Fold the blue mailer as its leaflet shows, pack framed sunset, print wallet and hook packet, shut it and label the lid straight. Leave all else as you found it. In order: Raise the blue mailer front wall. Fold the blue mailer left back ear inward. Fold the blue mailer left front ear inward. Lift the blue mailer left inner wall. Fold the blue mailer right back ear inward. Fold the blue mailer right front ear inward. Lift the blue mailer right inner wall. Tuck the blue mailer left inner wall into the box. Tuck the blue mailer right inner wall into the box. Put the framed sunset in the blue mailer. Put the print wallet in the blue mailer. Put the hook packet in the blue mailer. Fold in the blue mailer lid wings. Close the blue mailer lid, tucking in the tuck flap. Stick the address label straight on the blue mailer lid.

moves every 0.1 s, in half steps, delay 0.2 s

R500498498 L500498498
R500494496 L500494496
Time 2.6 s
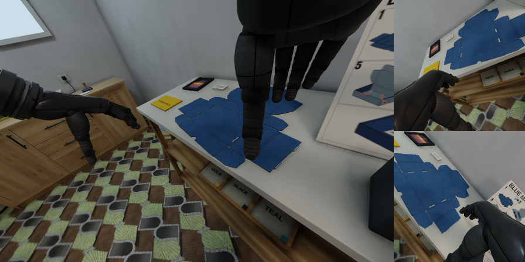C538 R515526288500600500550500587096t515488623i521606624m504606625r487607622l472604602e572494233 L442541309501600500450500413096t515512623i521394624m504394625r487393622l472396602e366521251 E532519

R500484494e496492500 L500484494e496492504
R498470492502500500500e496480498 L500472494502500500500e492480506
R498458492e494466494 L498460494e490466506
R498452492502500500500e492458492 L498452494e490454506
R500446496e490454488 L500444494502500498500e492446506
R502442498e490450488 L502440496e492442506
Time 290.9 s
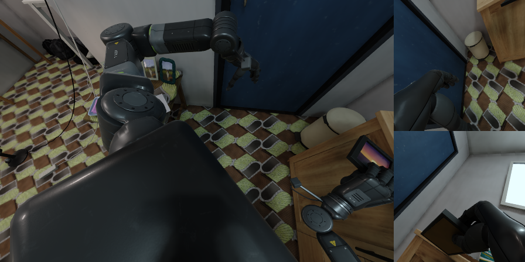C563 R618615271578530554525404517007t515536624i520559625m504558625r488556621l472556609e588601166 L535603353494600498406493466096t515512623i521394624m504394625r488393622l472396602e437558357 E555560

R498454498e472470493 L500454498e500464494
R500456498e472470495 L502454498e502466494
R500458498e470470497 L500458498e500466494
R500456498500500500500e468472495 L500456500e502466494
R500460498r500497499e464476498 L500460500e502470494
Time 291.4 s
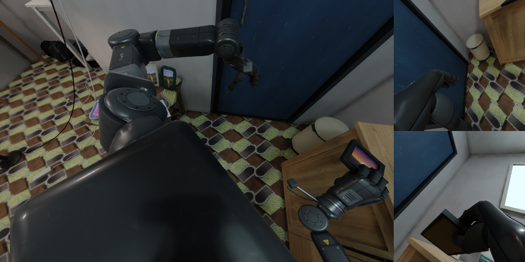C562 R623617274579530554525405517007t515536624i520559625m504558625r488556621l472556609e585606167 L540604356494600498406494467096t515512623i521394624m504394625r488393622l472396602e442561359 E555560

R500472498e464480500 L500470498e502474494
R500484500500500500500e466494502 Le502488494
Re476504501
hold
L502494500500500500500
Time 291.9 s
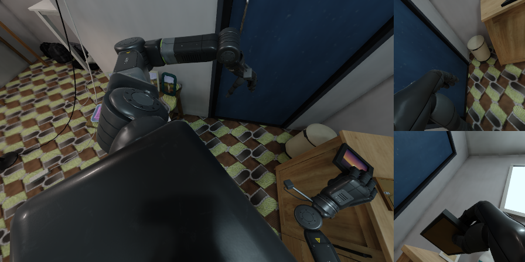C561 R627620276579530554525405517007t515536624i520559625m504558625r487556621l472556609e581612168 L544607359494600498406494467096t515512623i521394624m504394625r488393622l472396602e446566360 E555560

hold
hold
hold
E495499
E476495
E445488
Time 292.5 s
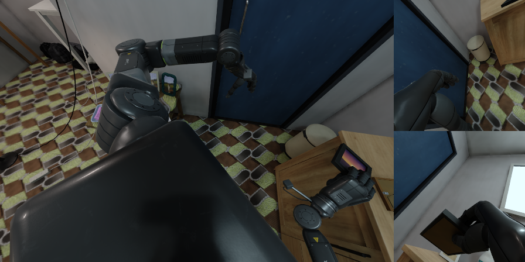C561 R627620276579531554525405517007t515536624i520559625m504558625r487556621l472556609e579613168 L544607359494600498406493467096t515512623i521394624m504394625r488393622l472396602e446566360 E555560

E409480
E380474
E363470
E360469
R501498497 E373472
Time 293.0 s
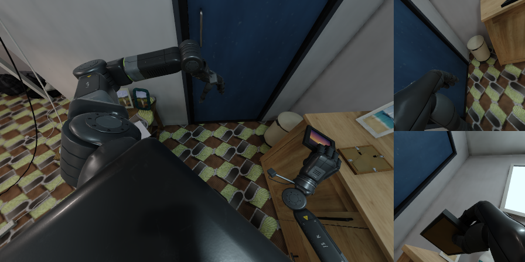C558 R609621311559531575519405524007t515536624i520559625m504558625r487556621l472556609e595613194 L505608366495600496420493440096t515512623i521394624m504394625r488393622l472396602e411567338 E538556

E399478
E436486
hold
hold
hold
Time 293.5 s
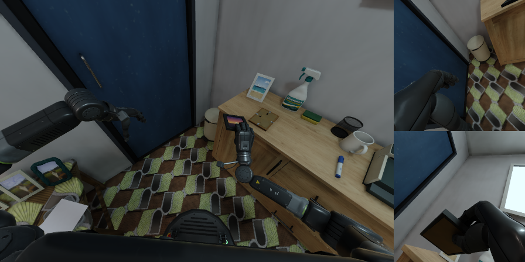C550 R545623359505531595502405531007t515536624i520559625m504558625r487556621l472556609e601615256 L428610344498600494469493405096t515512623i521394624m504394625r488393622l472396602e368569267 E502549

hold
hold
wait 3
R502466498504500500500
R502436498508500499500
R502414500510500499500
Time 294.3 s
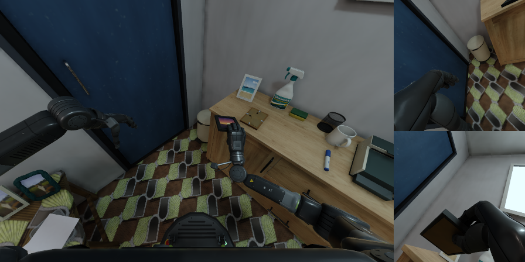C550 R539623361501531595500405531007t515536624i520559625m504558625r487556621l472556609e600616260 L424610340498600493474493404096t515512623i521394624m504394625r488393622l472396602e366569261 E500548

R500422500510500500500
R500446500
R502476498504500500500
hold
Ri500484493r501496498
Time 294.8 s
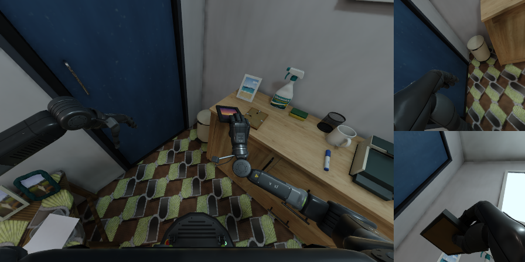C550 R539607361501525597500403525007t515536624i520559625m504558625r487556621l472556609e602613262 L424610340498600493474493404096t515512623i521394624m504394625r488393622l472396602e367569261 E500548

hold
hold
hold
B499500499
B494500493
B486501484
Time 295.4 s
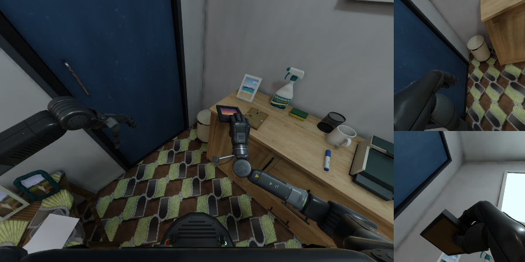C550 R539607361501524597500403524007t515536624i520559625m504558625r488556621l472556609e603613261 L424610340498600493474493404096t515512623i521394624m504394625r488393622l472396602e367569261 E500548

B476501473
B467502464
B459502455
B452503447
B446504440
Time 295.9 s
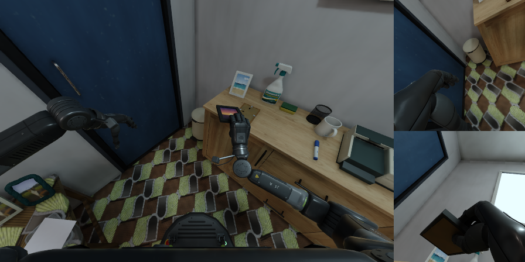C550 R539607360501524597500403524007t515536624i520559625m504558625r488556621l472556609e603613260 L424611339498600493473493404096t515512623i521394624m504394625r488393622l472396602e366569259 E500548

B441505434
B437506428
B434506425
B432506423
B430506422
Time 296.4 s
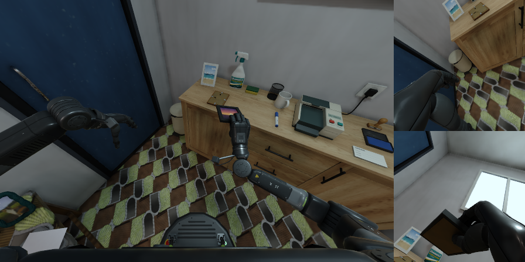C550 R539607361501524597500403524007t515536624i520559625m504558625r488556621l472556609e602613261 L423610340498600493474493404096t515512623i521394624m504394625r488393622l472396602e366569260 E500548

B431507422
B432507424
B435506427
B439505432
B443504436
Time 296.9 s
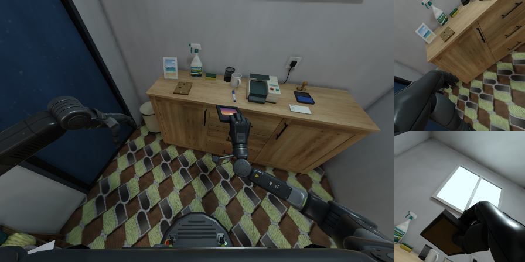C550 R539607361501524597500403524007t515536624i520559625m504558625r488556621l472556609e602613262 L423610340498600493474493404096t515512623i521394624m504394625r488393622l472396602e366569261 E500548

B449504443
B457503451
B464502459
B472501468
B481501478
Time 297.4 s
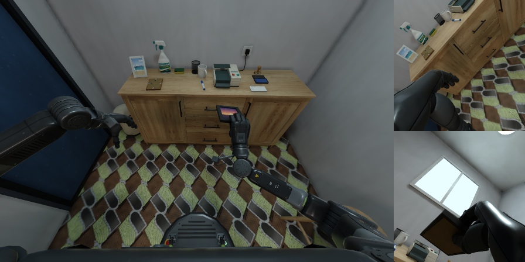C550 R539607361501524597500403524007t515536624i520559625m504558625r488556621l472556609e602613263 L423610341498600494474493404096t515512623i521394624m504394625r488393622l472396602e366569262 E500548

B490501488
B496500494
B496497493
B493494485
B488491476
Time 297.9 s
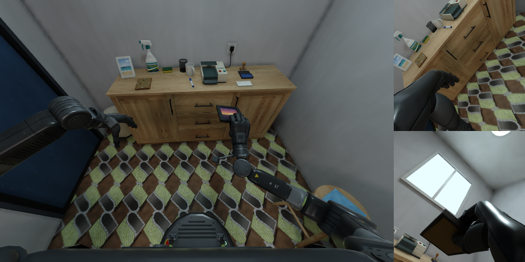C550 R539607361501524597500403524007t515536624i520559625m504558625r488556621l472556609e603613262 L424610341498600494474493404096t515512623i521394624m504394625r488393622l472396602e367569262 E500548

R506496494 B484488467
B480485459
B477483452
B473481445
B470479438
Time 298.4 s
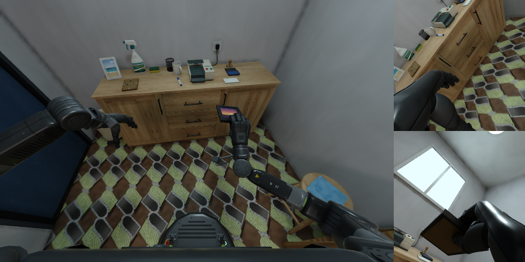C550 R539607361501524597500403524007t515536624i520559625m504558625r488556621l472556609e603613261 L424610340498600493473493404096t515512623i521394624m504394625r488393622l472396602e367569261 E500548

B467477432
B465476427
B462474423
B460473419
B458472416
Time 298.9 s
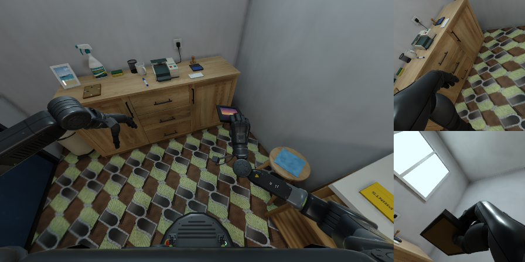C550 R539607361501524597500403524007t515536624i520559625m504558625r488556621l472556609e603613261 L424610340498600493474493404096t515512623i521394624m504394625r488393622l472396602e366569260 E500548

B457472414
B457471413
B458471413
B458471413
B458472415
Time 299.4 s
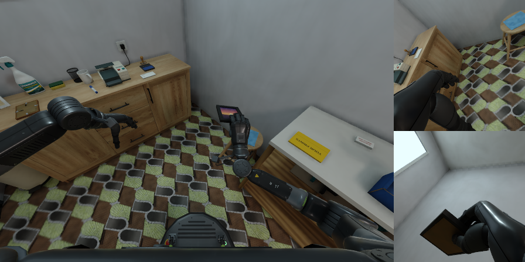C550 R539607361501524597500403524007t515536624i520559625m504558625r488556621l472556609e602613261 L423610340498600493474493404096t515512623i521394624m504394625r488393622l472396602e366569261 E500548

B459473417
B461474420
B463475425
B465476428
B468478435
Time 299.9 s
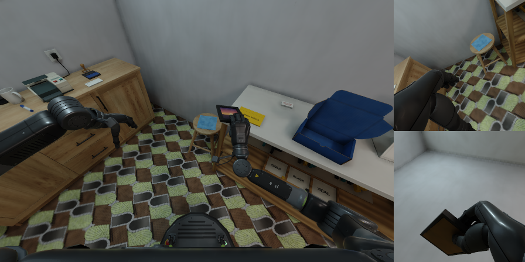C550 R539607361501524597500403524007t515536624i520559625m504558625r488556621l472556609e602613262 L423610340498600493474493404096t515512623i521394624m504394625r488393622l472396602e366569261 E500548

R498498500 L498500500 B471480441
B474481447
B479484455
B482487462
B486490470
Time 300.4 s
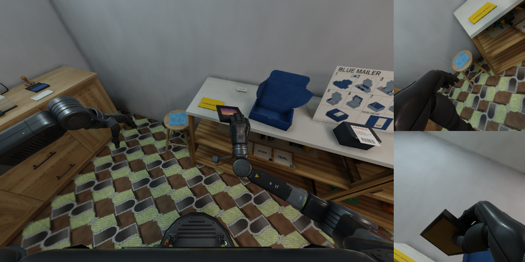C550 R539607361501524597500403524007t515536624i520559625m504558625r488556621l472556609e602613262 L423610340498600494474493404096t515512623i521394624m504394625r488393622l472396602e366569261 E500548

B490492479
B494495487
B498497494
B500492494
B500480488
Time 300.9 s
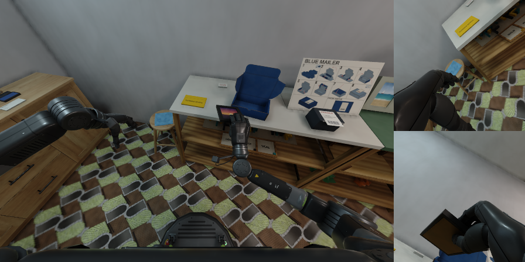C550 R539607361501524597500403524007t515536624i520559625m504558625r488556621l472556609e602613262 L423610340498600494474493404096t515512623i521394624m504394625r488393622l472396602e366569261 E500548

B499465480
B498453472
B498444466
B497438462
B497435461
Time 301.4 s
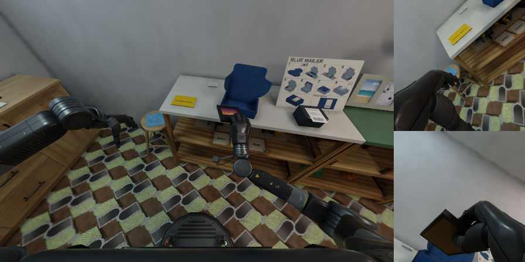C550 R541607361501524597500403524007t515536624i520559625m504558625r488556621l472556609e605613261 L425611340499600493473493404096t515512623i521394624m504394625r488393622l472396602e369570261 E500548

B497435461
B498439463
B498444465
B498453471
B498463477
